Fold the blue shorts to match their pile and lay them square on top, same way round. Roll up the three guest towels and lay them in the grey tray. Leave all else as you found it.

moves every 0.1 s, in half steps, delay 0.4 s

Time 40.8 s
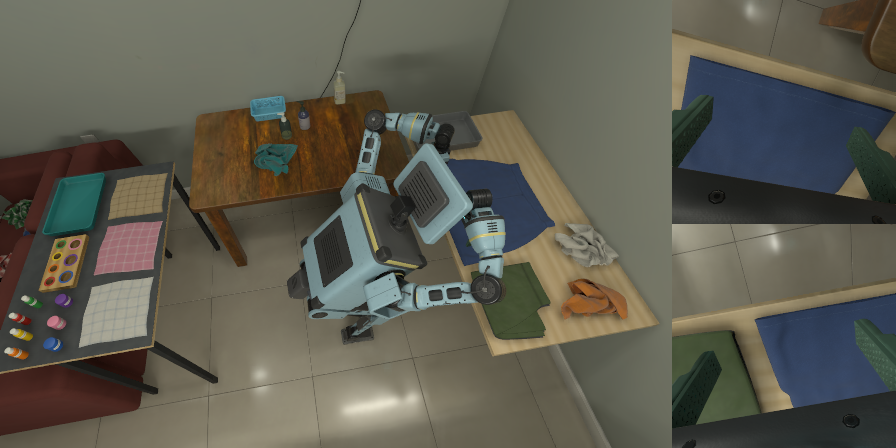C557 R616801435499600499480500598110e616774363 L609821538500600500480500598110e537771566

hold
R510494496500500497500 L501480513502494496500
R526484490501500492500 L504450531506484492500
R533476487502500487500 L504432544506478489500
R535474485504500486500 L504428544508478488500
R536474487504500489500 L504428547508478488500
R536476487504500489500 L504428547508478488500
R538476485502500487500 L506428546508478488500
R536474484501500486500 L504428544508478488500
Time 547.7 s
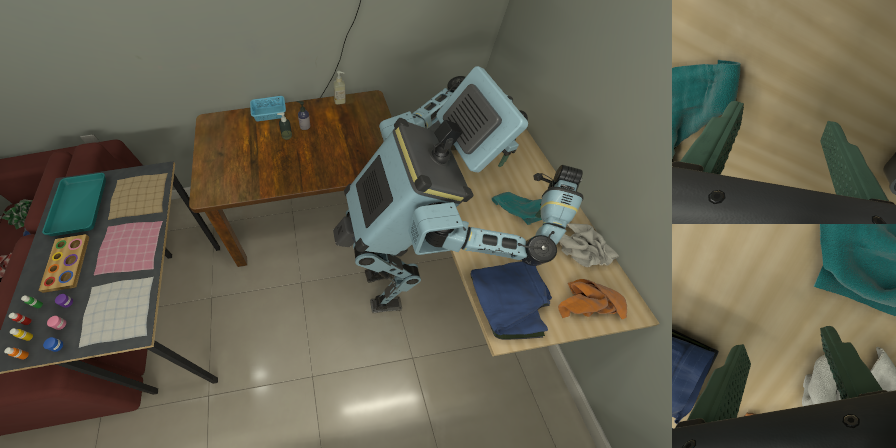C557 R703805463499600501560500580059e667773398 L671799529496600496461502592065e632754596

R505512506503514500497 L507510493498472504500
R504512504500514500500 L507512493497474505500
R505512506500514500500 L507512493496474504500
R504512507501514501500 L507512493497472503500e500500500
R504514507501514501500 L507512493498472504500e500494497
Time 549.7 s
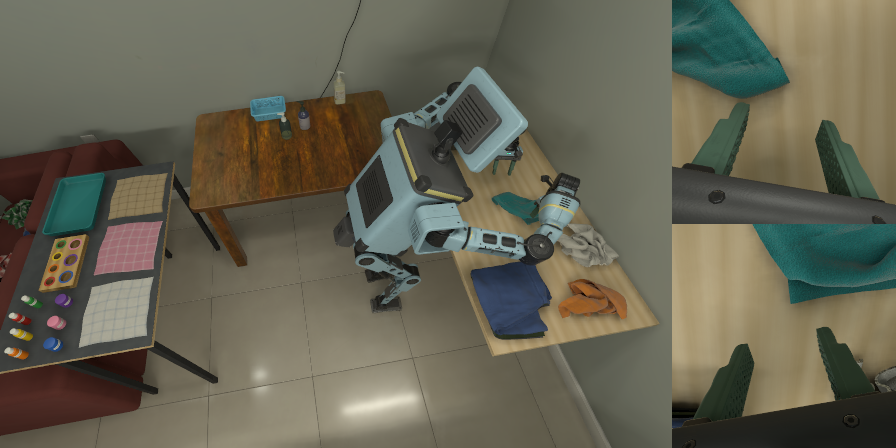C557 R708820470497600508591500542053e667779402 L681813520500594467401505514056e632763598

R505516506503510500500 L515520484487478498500
R504518507501510501500 L515522484487478498500
R505518506501510501500 L515524484489478499500
R505514506503508500500 L515522484489478499500
R505516506504508502500 L514522482489480499497
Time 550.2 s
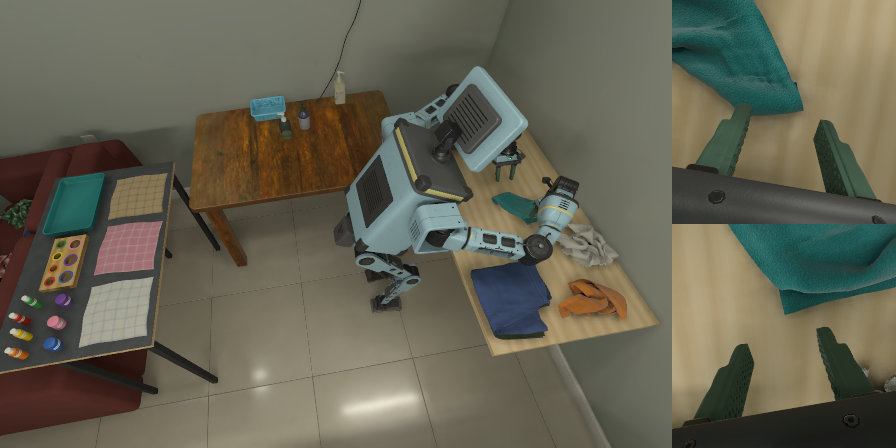C557 R710825472497599511594499533053e667781403 L685819515510590457401506490053e632767599

R505516506504508502500 L514522485489482499500
R502514506503508500500 L514520485489482499500e504506496
R501510504 L511514485492486499500e508472491
R503508503500504500500 L505510488494492500500e510442484
R503504503501504501500e500500503 L500508484496496501500e513408467
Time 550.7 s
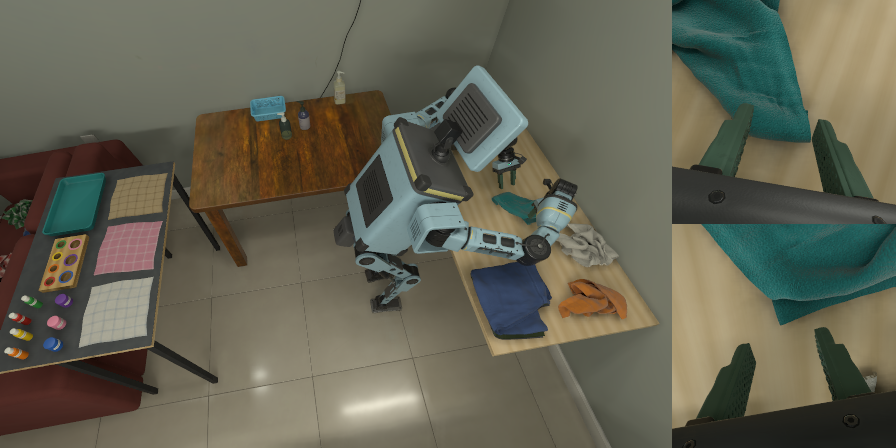C557 R711830474496599514597500524050e667784404 L689826510521584450406504467050e632773599

R501508501501504501497 L503510492497492500500e513386448
R503508503501504499497 L514510498496486498500e509396444
R503512503503506500500 L514514498493484498497e509426444
R502512506501506501500 L513516494492486499500e512450444
R504512504501506501500 L512516492494486500500e512462447
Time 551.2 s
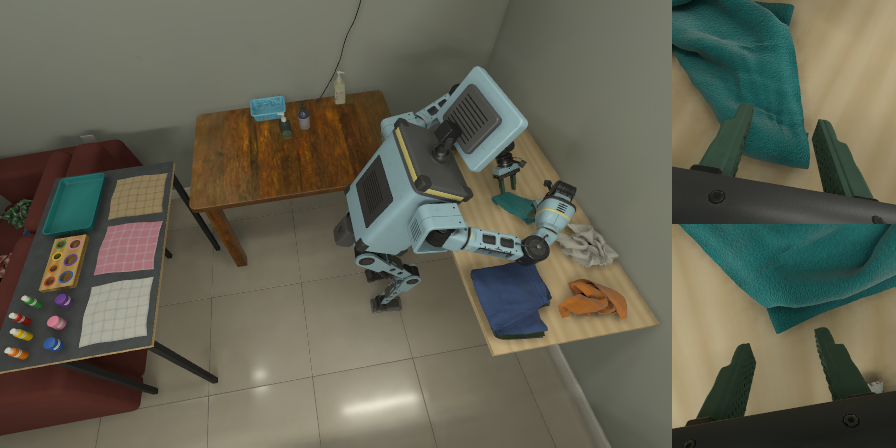C557 R711832475497599515598500520050e667785404 L691830506525581447409501459050e634761595

R503508503 L509510495497490500500e508478464
hold
hold
hold
R499506501499500499500 L502506496
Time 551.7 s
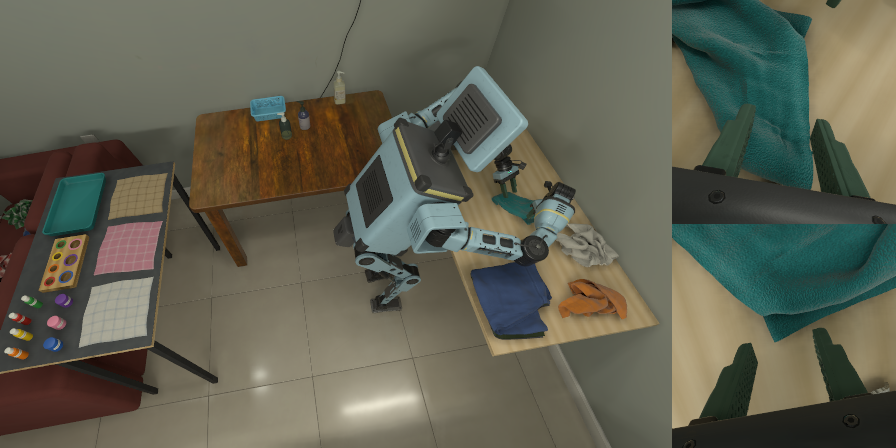C557 R712835476497598517599501515047e667787405 L695833505534577446415500447047e637742580

R499514501496500498500 L503514495
R499518501494500500500 L505518493499500499500
R499520501494502500500 L503520492
R496522501493502498500 L503520492
R496524501493500498500 L503522492
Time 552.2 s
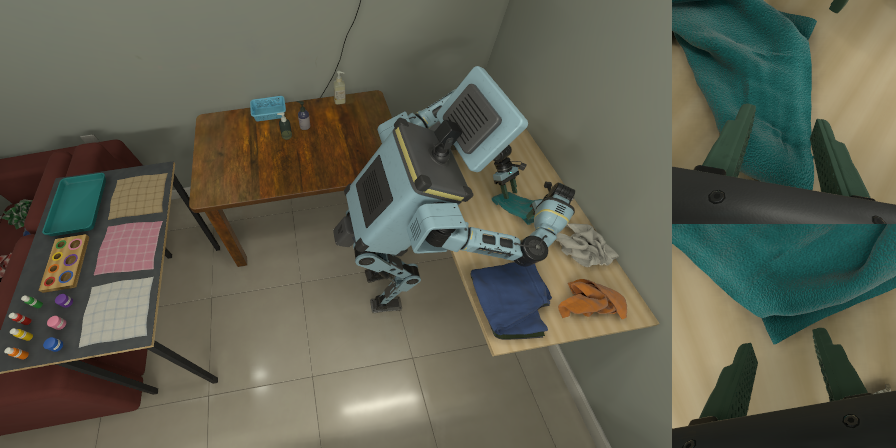C557 R712836476497599517599500514047e667787406 L695835504534577446416499445047e638741577

R497524503493500498500 L506522492
R497524503493500498500 L506522492
R499522501493500498500 L505522490501502499500
R497520500494500500500 L505520493
R496518501494500500500 L503518495
